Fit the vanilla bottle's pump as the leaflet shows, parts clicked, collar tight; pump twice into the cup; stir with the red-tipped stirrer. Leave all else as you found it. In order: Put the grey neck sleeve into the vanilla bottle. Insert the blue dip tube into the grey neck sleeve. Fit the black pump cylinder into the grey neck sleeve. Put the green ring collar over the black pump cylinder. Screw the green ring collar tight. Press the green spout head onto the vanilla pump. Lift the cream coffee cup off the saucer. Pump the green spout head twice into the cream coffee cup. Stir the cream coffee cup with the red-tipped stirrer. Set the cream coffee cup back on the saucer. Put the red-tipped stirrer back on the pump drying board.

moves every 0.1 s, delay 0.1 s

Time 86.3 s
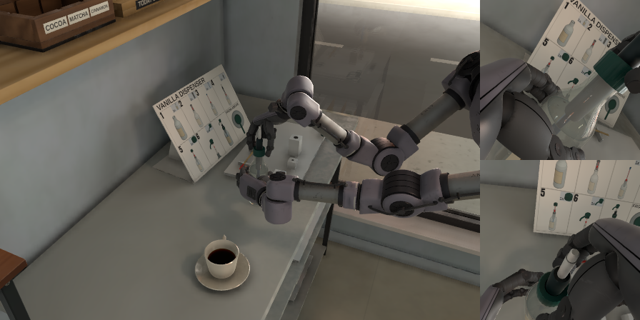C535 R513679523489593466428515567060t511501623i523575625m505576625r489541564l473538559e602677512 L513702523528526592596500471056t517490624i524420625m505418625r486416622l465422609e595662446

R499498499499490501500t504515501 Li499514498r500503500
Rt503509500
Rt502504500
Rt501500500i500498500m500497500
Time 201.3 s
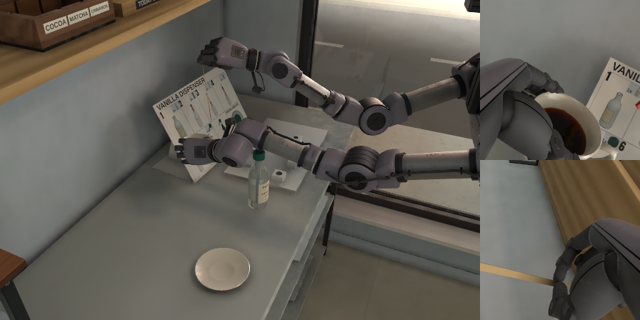C535 R468618545412523542454438436000t515537609i521551609m505545565r488542557l472539552e594651525 L467677525494551586600503505086t514504625i525401626m505406626r485409621l463410609e572655461

R484510483512488507500 Li505508502m498513499
R485514484511489507500 Li505509502m498513499
R489517486509491506500 Li505509502m498513499
R494520490506494503500 Li505509502m498513499
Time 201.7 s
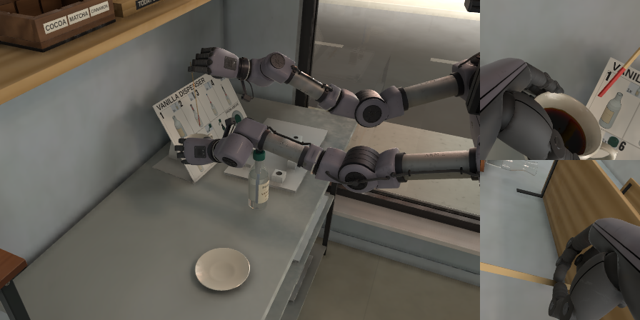C535 R462622538405508531469446421000t515537609i521551609m505545565r488542557l472539552e593648530 L467677525494551586600503505086t514504625i525401626m505406626r485409621l463410609e572655461

R498520493503497501500 Li505509502m498513499
R500512496 Li505509502m498513499
R500503499 Li505509502m498513499
Li505509502m498513499
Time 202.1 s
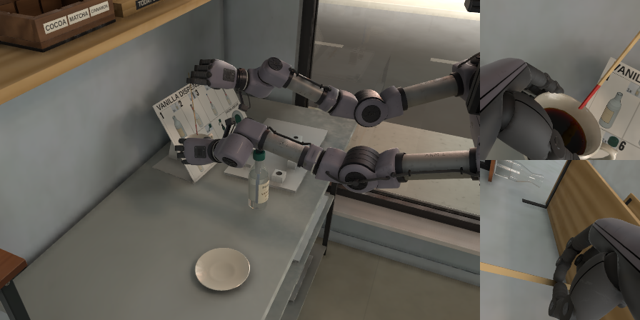C535 R461628536405506529472448419000t515537609i521551609m505545565r488542557l472539552e593649531 L467677525494551586600503505086t514504625i525401626m505406626r485409621l463410609e572655461

Li505509502m498513499
Li505509502m498513499
Li505509502m498513499
Li505509502m498513499
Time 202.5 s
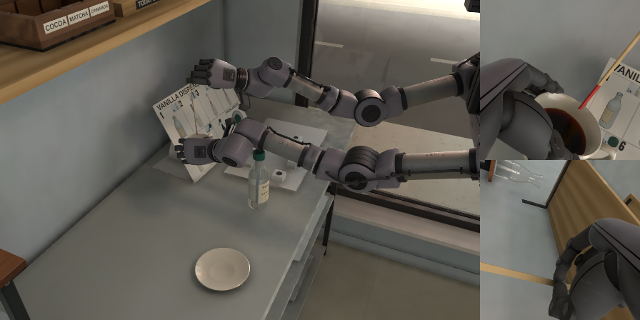C535 R461628536405506529472448419000t515537609i521551609m505545565r488542557l472539552e593649531 L467677525494551586600503505086t514504625i525401626m505406626r485409621l463410609e572655461

Li505509501m498513499
Li505509501m498513499
Li505509502m498513499
Li505508502m498513499
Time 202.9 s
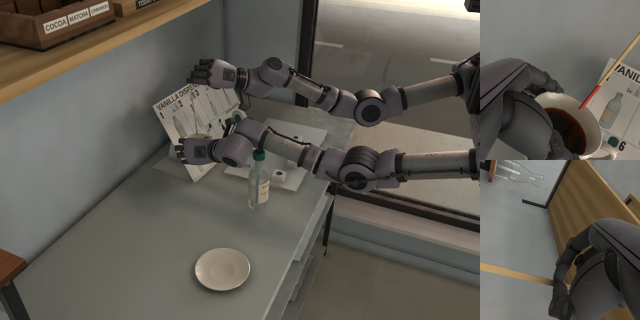C535 R461628536405506529472448419000t515537609i521551609m505545565r488542557l472539552e593649531 L467677525494551586600503505086t514504625i525401626m505406626r485409621l463410609e572655461

Li505509502m498513499
Li505509502m498513499
Li505509502m498513499
Li505509502m498513499
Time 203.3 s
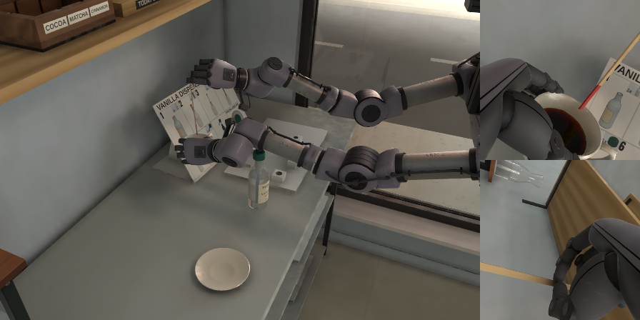C535 R461628536405506529472448419000t515537609i521551609m505545565r488542557l472539552e593649531 L467677525494551586600503505086t514504625i525401626m505406626r485409621l463410609e572655461

Li505509502m498513499
Li505509502m498513499
Li505509502m498513499
Li505509502m498513499
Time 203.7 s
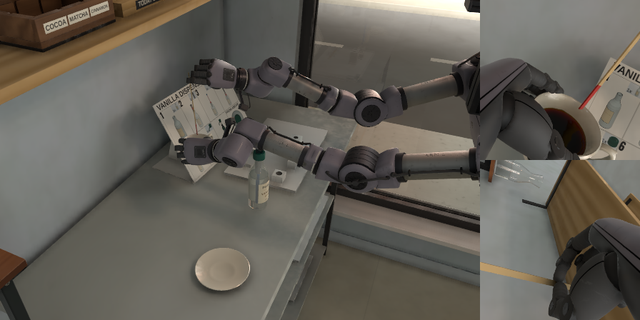C535 R461628536405506529472448419000t515537609i521551609m505545565r488542557l472539552e593649531 L467677525494551586600503505086t514504625i525401626m505406626r485409621l463410609e572655461

Li505509502m498513499
Li505509502m498513499
Lt502485502i505509501m498513499
Li505509501m498513499
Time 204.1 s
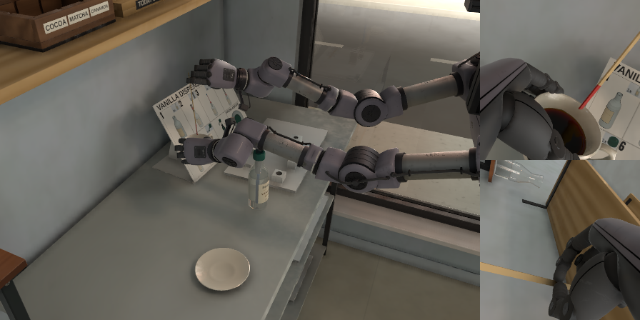C535 R461628536405506529472448419000t515537609i521551609m505545565r488542557l472539552e593649531 L467677525494551586600503505085t514504625i525401626m505406626r485409621l463410609e572655461

R500502499 L500499499i505509501m498513499
R503510495 L503499499i505508502m498513499
R505518492 L506499498i505508502m498512499
R507523492 L508500498i505508502m498512499
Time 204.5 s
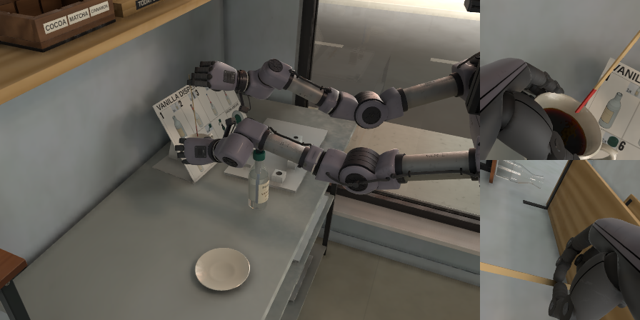C535 R462632535405507529472448419000t515537609i521551609m505545565r488542557l472539552e595652530 L468676524494551586600503505084t515503625i525402626m505406626r485409621l463410609e574657461

R508523494 L507500498t501485502i505508501m498512499
R508523495 L506499499i505508501m498512499
R505523496 L506498498i505508501m498512499
R497517500 Li505508502m498512499
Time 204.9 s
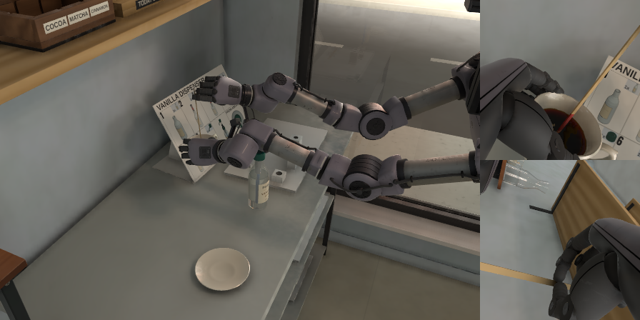C535 R465641532405506529472448419000t515537609i521551609m505545565r488542557l472539552e598660527 L471677523494552585600503505084t514503625i525402626m505406626r485409621l463410609e577662461

R493511505 Li505508502m498512499
R498503513 Li505508502m498512499
R508500513 Li505508501m498512499
R517501504500499500500 Li505509501m498512499
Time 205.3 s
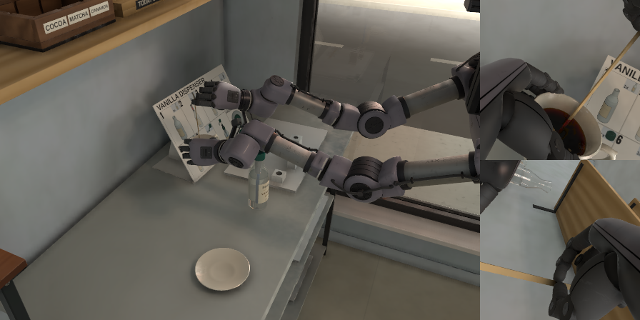C535 R465644536405506529472448419000t515537609i521551609m505545565r488542557l472539552e598660531 L471676524494551586600503505084t514503625i525402626m505406626r485409621l463410609e577662461

R519501492 Li505508501m498512499
R512500483 Li505508502m498512499
R502499479 L499499500i505508502m498512499
R491499481 Li505508502m498512499
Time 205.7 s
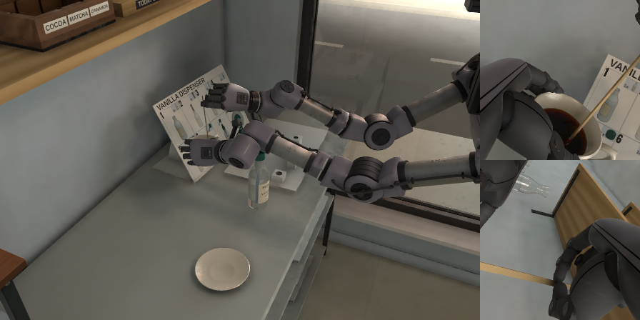C535 R471644530404506528473448419000t515537609i521551609m505545565r488542557l472539552e602666524 L471677523494551586600503505084t514503625i525402626m505406626r485409621l463410609e577662461

R483499486 Li505508502m498512499
R478500497 Li505508501m498512499
R479500508 Li505509501m498512499
R486499519 Li505508501m498512499
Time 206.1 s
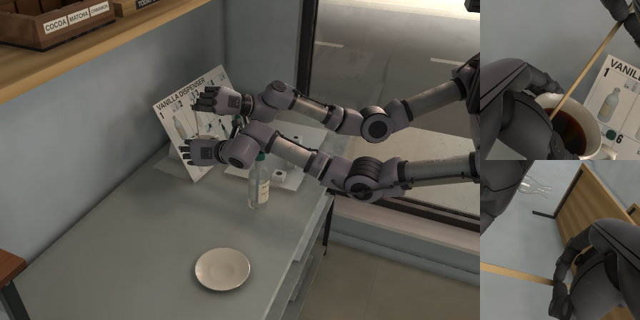C535 R463644528404506529472448419000t515537609i521551609m505545565r488542557l472539552e596657528 L471677523494551586600503505084t514503625i525402626m505406626r485409621l463410609e577662461

R497499523 Li505508502m498512499
R508500520 Li505508502m498512499
R517501513 Li505508502m498512499
R521501502 Li505509501m498512499
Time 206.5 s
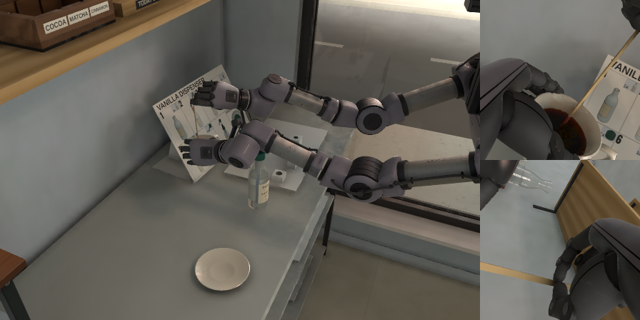C535 R465644536404506528473448419000t515537609i521551609m505545565r488542557l472539552e598660532 L471677524494551586600503505084t514503625i525402626m505406626r485409621l463410609e577662461

R520500492 Li505509501m498512499
R513499483 Li505508501m498512499
R503499479 Li505508502m498512499
R491499480 Li505508502m498513499
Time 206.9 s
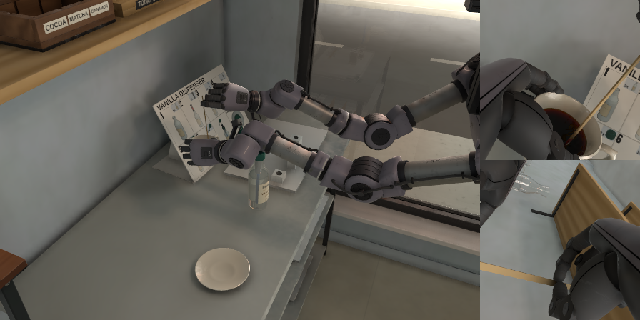C535 R471644530404506528473448419000t515537609i521551609m505545565r488542557l472539552e602666524 L471677523494551586600503505084t514503625i525402626m505406626r485409621l463410609e577662461

R482500485 Li505508502m498513499
R478500497 Li505508502m498512499
R479500509 Li505508502m498512499
R486499519 Li505509501m498512499
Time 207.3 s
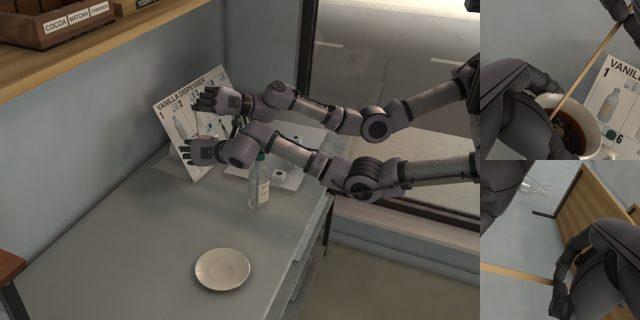C535 R463644528404506529472448419000t515537609i521551609m505545565r488542557l472539552e597657528 L471677523494551586600503505084t514503625i525401626m505406626r485409621l463410609e577662461

R496499523 Lt501486502i505509501m498512499
R508500520 Li505508501m498512499
R517501513 Li505508502m498512499
R521501502 Li505508502m498512499
